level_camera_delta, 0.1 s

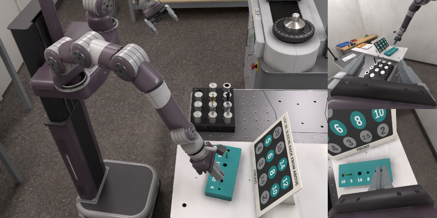R 106 1022 715, 50 86 -13, -25 1 -97, 4. L -59 812 1362, 47 14 -87, -85 33 -41, 94. Camera 1124, -6 70 72, 100 8 0

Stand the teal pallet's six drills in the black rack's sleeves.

R501478541503494501496 L500500500
